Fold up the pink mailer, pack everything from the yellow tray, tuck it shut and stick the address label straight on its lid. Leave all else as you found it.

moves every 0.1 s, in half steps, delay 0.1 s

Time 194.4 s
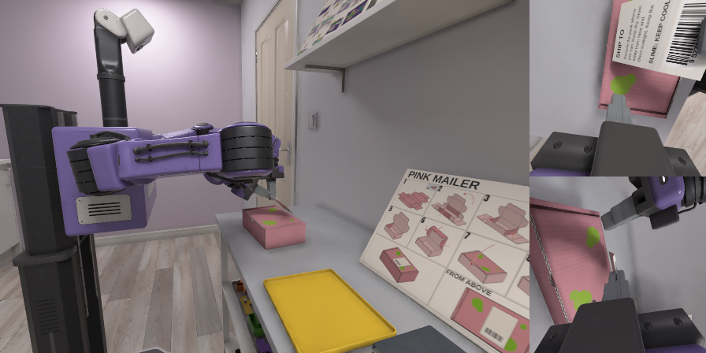C510 R504554465570549552546413520000e492509359 L508566492505599487408500461000e431501539

R488544496 L512502471506500501500
R480548491 L525506442509500504500
R475552487 L533508420515500505500e562498426
R478552488 L536512411516500507500e565500412
R483554492 L536520411516500507500e563506404
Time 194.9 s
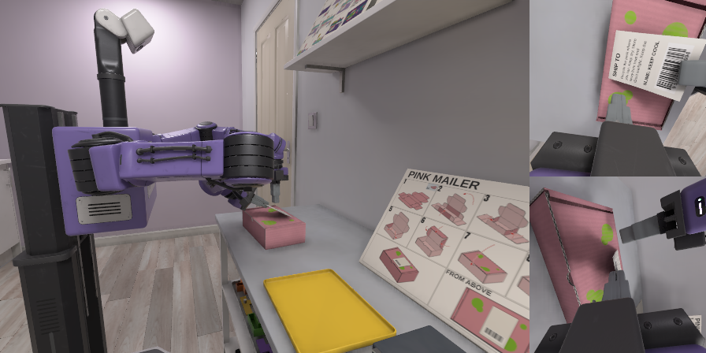C510 R501562464570549552546413520000e493513360 L511566485504600491408500461000e437500532

R488548496 L534528419513500506500e555512407
R492534498 L522534444509500504500
L512534471
R497506499 L505530492
L500526500
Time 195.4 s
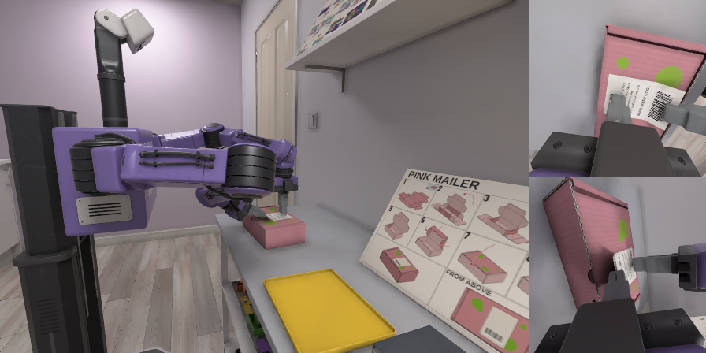C510 R499571463570549552546413520000e493518362 L517573470499600500408500461000e447503515

R501496502
R504492502500500500513
hold
R503496501
hold
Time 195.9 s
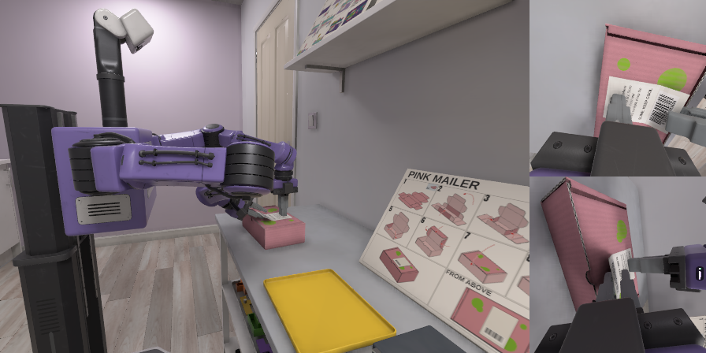C510 R499570463570549552546413520014e493517362 L517574470500600500408500461000e448504515

R501498497
R484488486
R471472473499500503500
R476444461495500510500e492468453 L500500500
R495424451491500520504 L493490497
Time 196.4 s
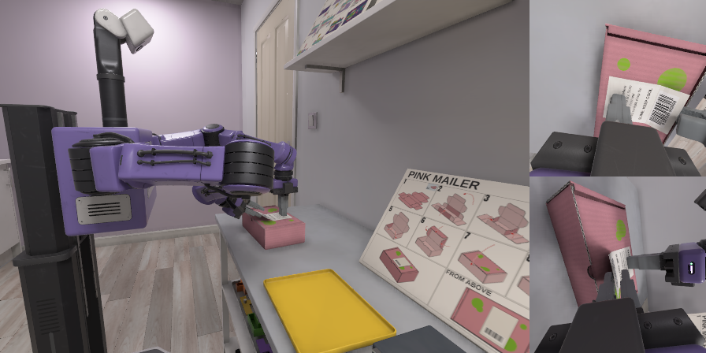C510 R497568461570549552546413520014e493517360 L517574470500600500408500461000e448504515

R520424433488500526500 L464490485
R532438416487500532503 L435492472
R541454403487500532500e439472368 L436508474e485484528
R547464398487500532504 L462516484
R552472394487500532500 L488518496
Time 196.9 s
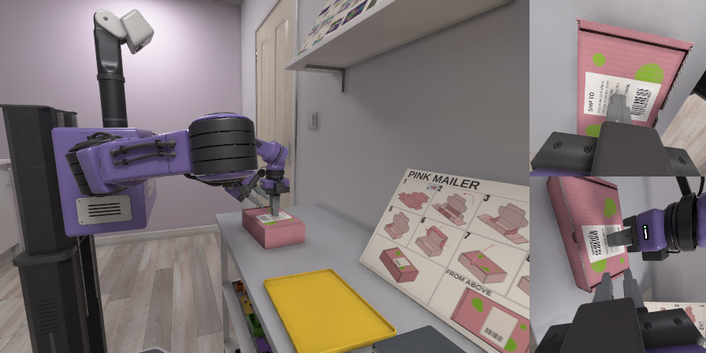C510 R500555447560565547560425526021e486507340 L509573467500600500408500461000e445500518

R555474395487500532504 L500510500
R553476393487500532500 L500496500
R552474394487500532504 L494488499
R552474394488500534500 L464486485
R552474394487500532504 L436492474e484478520
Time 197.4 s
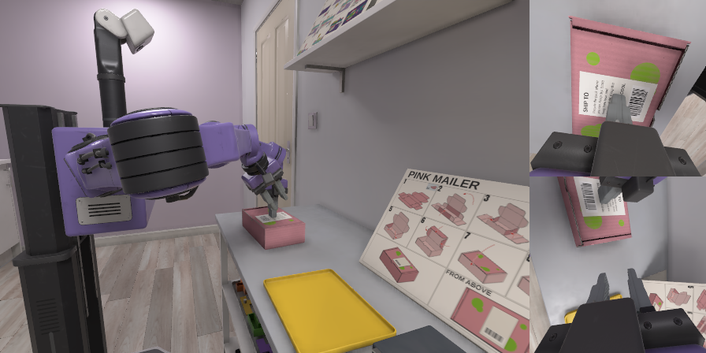C510 R512549422541582540577445533033e471507320 L507574466500600500408500461000e445500519

R551474393487500532500 L437508476e487488517
R548476399486500530504 L463520486e495502510
R535482428490500522500 L488520496e501508502
R522490463
hold
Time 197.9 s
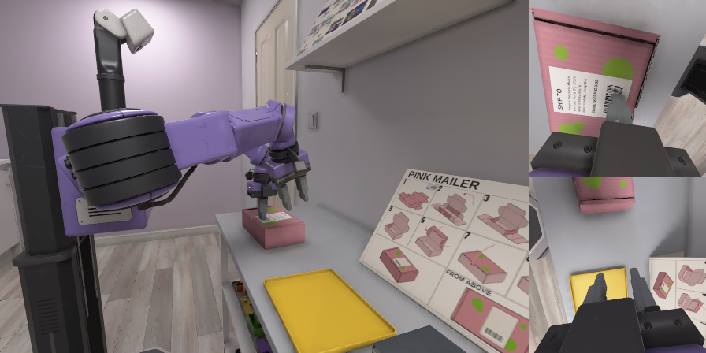C510 R521544403524591533586464537041e465508314 L498575463500600500408500461000e443498522

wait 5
R503502501
hold
hold
hold
L500496500
L499480506
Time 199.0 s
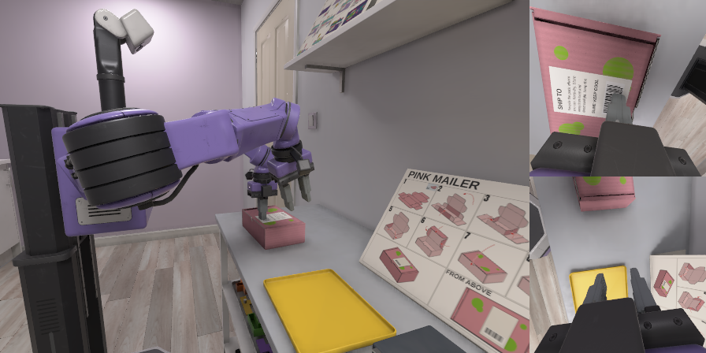C510 R521544402523592532586465537041e465508314 L498575463500600500408500461000e443498522

L490446525
L479414553500500500510e455456545
L466406585e437460568
L458416606500500500510e422468579
L456434622e414480582
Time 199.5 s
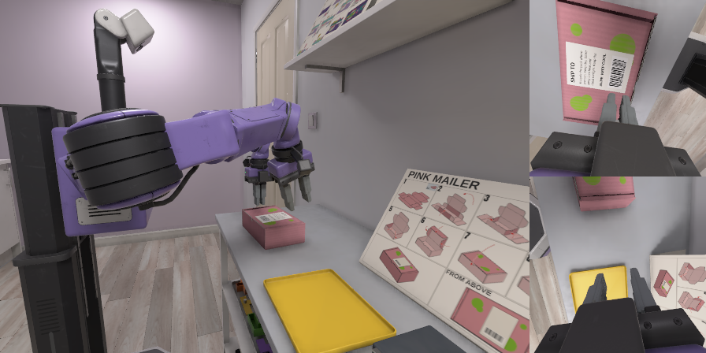C510 R521544402523592532586465537041e465508314 L495562472500600500408500461020e437492528

L455446627501500502520e410488578
L454452630e407498575
L457454624
L468468588
L483484548
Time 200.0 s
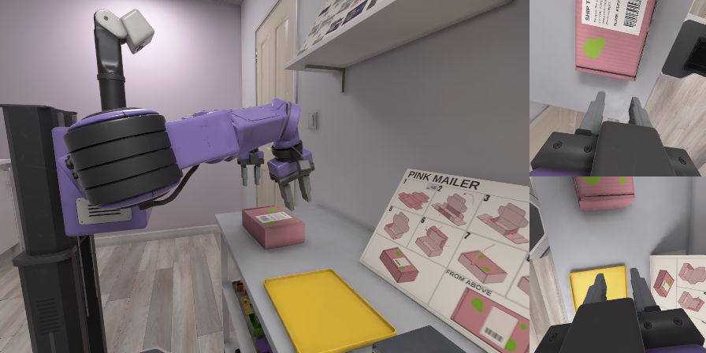C510 R521544402523592532586466537041e465508314 L486551498501600500408501461040e418490545

hold
hold
hold
hold
hold
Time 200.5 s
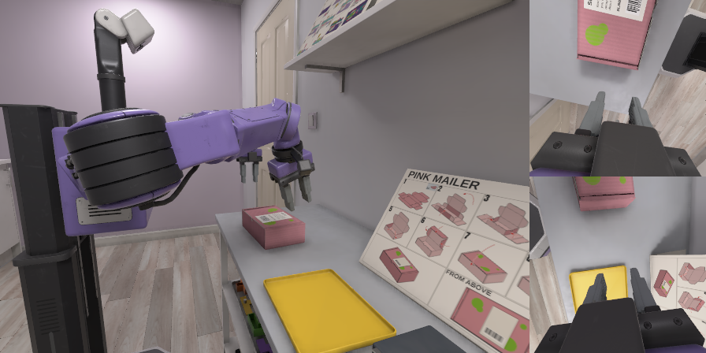C510 R522545402523592532586466537041e465507314 L485549502500600500408500461040e414490547

hold
hold
hold
hold
hold
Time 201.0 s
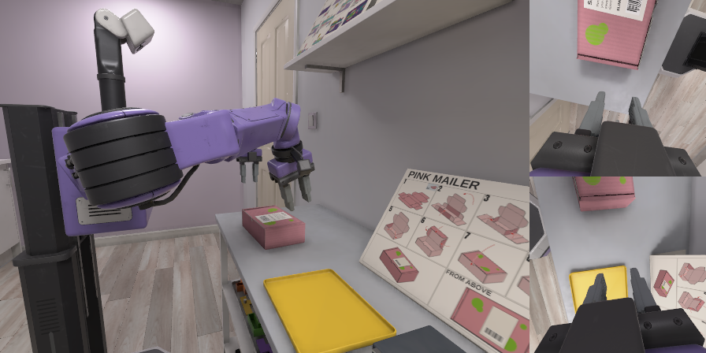C510 R521544402523592532586466537041e465507314 L485549502500600500408500461040e414490547

hold
hold
hold
hold
hold
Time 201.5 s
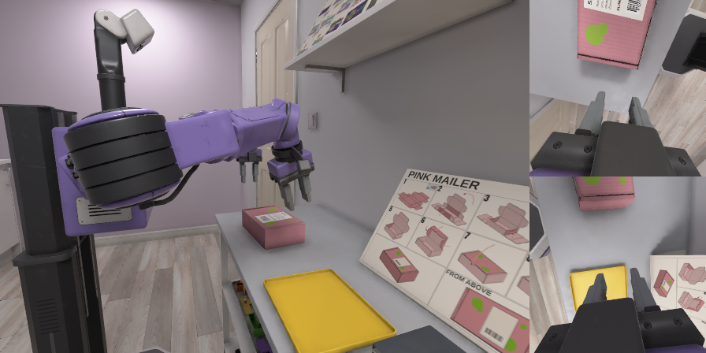C510 R521544402523592532586466537041e465507314 L485549502500600500408500461040e414490547

done
